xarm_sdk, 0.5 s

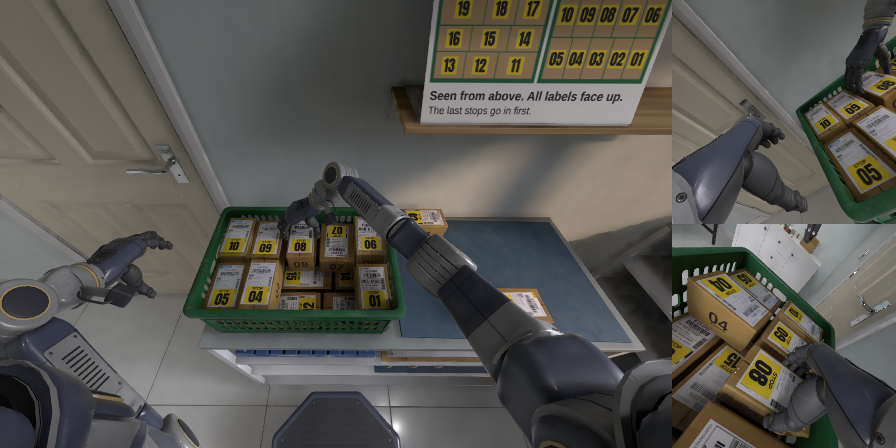R 567 104 152, 0 1 -100, -3 100 1, 75, tips 15 2 125, 21 92 126, 4 92 126, -12 92 121, -27 87 110. L 382 383 277, 25 -1 -97, -97 -1 -25, 90, tips 15 6 125, 21 -99 125, 4 -99 125, -13 -99 121, -28 -100 105. Base. Head 0 50. Camera 111 1 749, 64 0 -77, 0 -100 0
right.set_servo_cartesian([566.6, 104.3, 152.3, 179.5, -0.1, -178.3])
right.set_gripper_position(663)
right.move_thumb(15.1, 2.0, 124.6)
right.move_index(21.0, 91.9, 125.6)
right.move_middle(3.9, 91.9, 125.5)
right.move_ring(-12.2, 91.6, 121.4)
right.move_little(-27.3, 87.4, 109.8)
left.set_servo_cartesian([382.1, 383.3, 276.7, -165.7, -0.6, -89.8])
left.set_gripper_position(797)
left.move_thumb(15.3, 5.9, 124.6)
left.move_index(20.9, -99.3, 125.3)
left.move_middle(4.2, -99.0, 125.1)
left.move_ring(-12.5, -99.3, 121.4)
left.move_little(-28.1, -99.5, 104.9)
base.move(0.0, 0.0, 0.0)
head.move(0.0, 49.9)

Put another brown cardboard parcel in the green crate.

right.set_servo_cartesian([566.7, 104.4, 152.1, 179.4, 0.0, -178.2])
right.set_gripper_position(769)
right.move_thumb(15.3, -4.3, 124.3)
right.move_index(21.0, 97.5, 125.4)
right.move_middle(3.8, 97.3, 125.5)
right.move_ring(-12.2, 98.7, 121.4)
right.move_little(-27.3, 94.7, 106.7)
left.set_servo_cartesian([382.3, 383.3, 276.6, -165.7, -0.7, -89.8])
left.set_gripper_position(801)
left.move_thumb(15.4, 6.1, 124.5)
left.move_index(20.7, -99.7, 125.9)
left.move_ring(-12.5, -99.5, 121.4)
left.move_little(-28.2, -99.8, 104.9)
base.move(0.0, 0.2, 0.0)
